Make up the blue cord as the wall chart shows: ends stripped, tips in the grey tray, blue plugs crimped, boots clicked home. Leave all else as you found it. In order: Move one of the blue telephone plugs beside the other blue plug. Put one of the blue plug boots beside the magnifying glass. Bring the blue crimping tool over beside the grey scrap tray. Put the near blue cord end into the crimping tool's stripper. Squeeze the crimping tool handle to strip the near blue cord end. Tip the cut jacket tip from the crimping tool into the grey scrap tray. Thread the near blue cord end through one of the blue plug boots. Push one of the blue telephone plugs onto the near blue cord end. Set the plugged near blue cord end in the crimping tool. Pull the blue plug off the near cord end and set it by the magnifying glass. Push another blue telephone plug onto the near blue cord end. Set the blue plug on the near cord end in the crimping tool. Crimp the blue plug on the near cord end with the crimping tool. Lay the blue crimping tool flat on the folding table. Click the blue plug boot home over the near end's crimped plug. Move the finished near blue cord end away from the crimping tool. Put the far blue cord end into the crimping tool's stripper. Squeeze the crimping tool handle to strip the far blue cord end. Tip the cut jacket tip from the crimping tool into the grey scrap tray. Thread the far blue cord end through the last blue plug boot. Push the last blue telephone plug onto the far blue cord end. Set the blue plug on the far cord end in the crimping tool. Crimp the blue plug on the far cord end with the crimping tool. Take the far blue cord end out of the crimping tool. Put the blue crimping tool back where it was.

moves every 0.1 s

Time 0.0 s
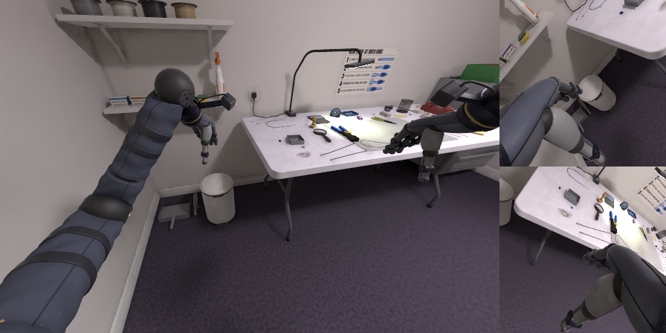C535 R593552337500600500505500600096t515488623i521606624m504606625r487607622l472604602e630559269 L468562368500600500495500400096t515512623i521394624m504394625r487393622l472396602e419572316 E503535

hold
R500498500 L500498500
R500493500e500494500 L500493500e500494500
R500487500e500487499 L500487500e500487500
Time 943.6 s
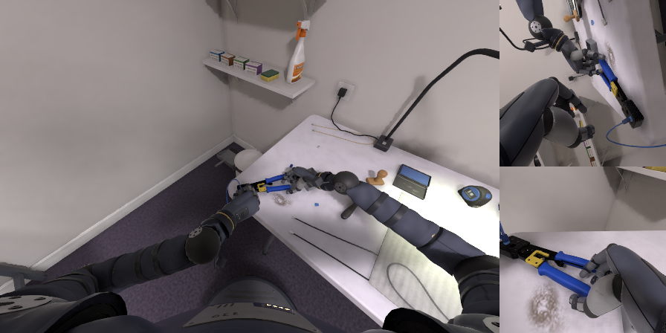C550 R537640348449586496470486594018t515523624i515570625m507544574r490540566l478539559e619597265 L495616326488542590401505484011t515472625i515435626m506457574r490460566l479461560e403619264 E502550

hold
hold
hold
Rt497498501
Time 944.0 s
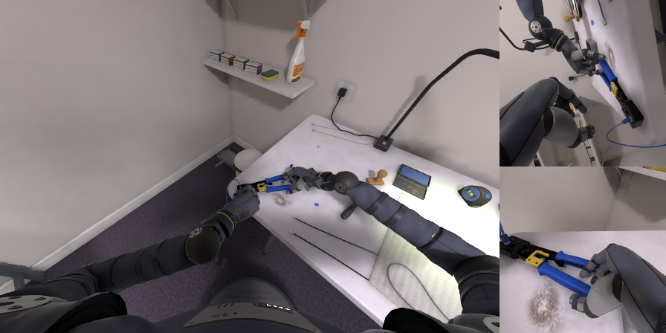C550 R537639348449586496470486594018t515523624i515570625m507544574r490540566l478539559e619597265 L495616326488542590401505484011t515472625i515435626m506457574r490460566l479461560e403619264 E502550

hold
hold
hold
hold
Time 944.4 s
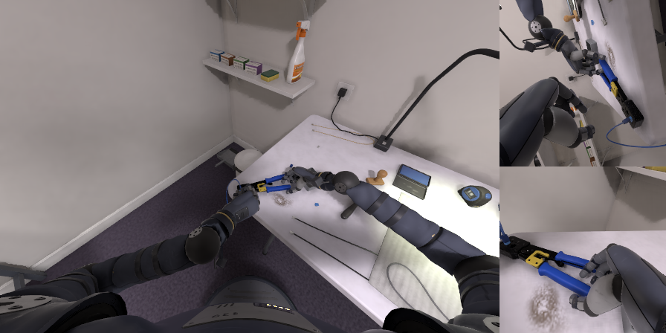C550 R537639348449586496470486594018t515523625i515570625m507544574r490540566l478539559e619597265 L495616326488542590401505484011t515472625i515435626m506457574r490460566l479461560e403619264 E502550

Rt497498500
hold
hold
hold
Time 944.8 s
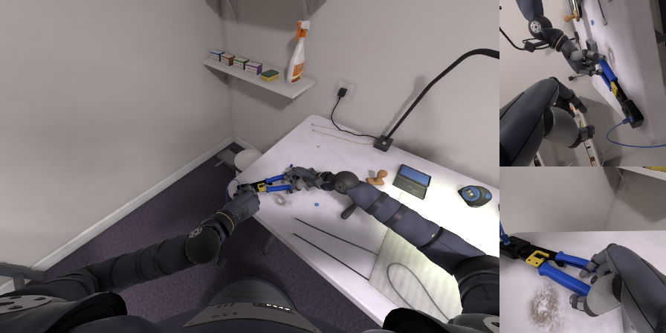C550 R537639348449586496470486594018t515523625i515570625m507544574r490540566l478539559e619597265 L495616326488542590401505484011t515472625i515435626m506457574r490460566l479461560e403619264 E502550

Rt497498499
hold
hold
hold
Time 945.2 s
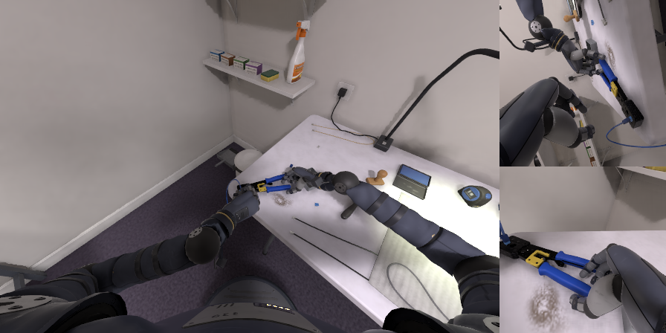C550 R537640348449586496470486594018t515523624i515570625m507544574r490540566l478539559e619597265 L495616326488542590401505484011t515472625i515435626m506457574r490460566l479461560e403619264 E502550

hold
hold
hold
hold
